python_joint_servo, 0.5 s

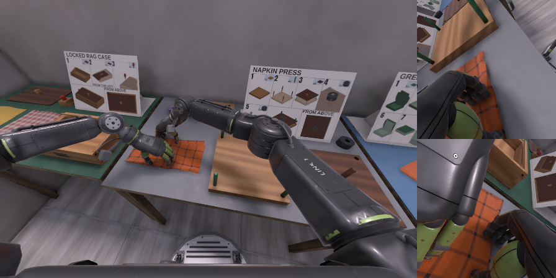R joints 79 -8 -87 50 92 -52 -23, 531 187 15, 0 -1 -100, 25 97 -1, 56, tips 15 11 124, 21 82 125, 4 82 125, -13 83 122, -27 85 110. L joints 90 62 -104 106 117 -53 -60, 407 201 18, 1 1 -100, 2 100 1, 56, tips 15 -12 125, 21 -82 125, 4 -83 125, -13 -83 122, -28 -85 110. Torso joints 330. Base. Head 0 48. Camera 101 3 501, 67 0 -74, 0 -100 0
right.servo_j([1.378, -0.141, -1.510, 0.865, 1.604, -0.912, -0.402])
right.gripper.move(0.056)
right.move_thumb(0.015, 0.011, 0.124)
right.move_index(0.021, 0.082, 0.125)
right.move_middle(0.004, 0.082, 0.125)
right.move_ring(-0.013, 0.083, 0.122)
right.move_little(-0.027, 0.085, 0.110)
left.servo_j([1.566, 1.078, -1.817, 1.859, 2.048, -0.933, -1.050])
left.gripper.move(0.056)
left.move_thumb(0.015, -0.012, 0.125)
left.move_index(0.021, -0.082, 0.125)
left.move_middle(0.004, -0.083, 0.125)
left.move_ring(-0.013, -0.083, 0.122)
left.move_little(-0.028, -0.085, 0.110)
torso.move(0.330)
base.move(0.000, 0.000, 0.000)
head.move(0.002, 0.836)

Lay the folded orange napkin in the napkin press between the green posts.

right.servo_j([1.368, -0.147, -1.510, 0.848, 1.605, -0.911, -0.416])
right.move_index(0.021, 0.083, 0.125)
right.move_middle(0.005, 0.082, 0.126)
left.servo_j([1.550, 1.070, -1.818, 1.845, 2.047, -0.925, -1.062])
left.move_middle(0.004, -0.082, 0.125)
